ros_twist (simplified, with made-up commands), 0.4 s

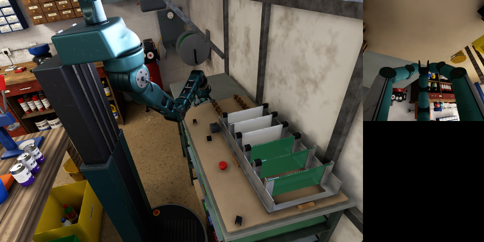R 278 513 80, -38 36 -85, -92 -27 29, 15, tips 0 -17 152, 16 9 152, -9 5 150. Base. Camera 307 -666 766, -10 82 -57, 99 3 -14

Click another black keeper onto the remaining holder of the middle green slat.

twist: {linear: {x: 0.146, y: -0.165, z: 0.085}, angular: {x: -0.26, y: -0.13, z: -0.61}}
gripper: {position: 0.000}
thumb: {thumb_x: 0.000, thumb_y: 0.005, thumb_z: -0.002}
index: {index_x: -0.003, index_y: -0.003, index_z: -0.003}
middle: {middle_x: 0.005, middle_y: -0.003, middle_z: -0.004}
cmd_vel: {linear: {x: 0.000, y: 0.000}, angular: {z: 0.000}}
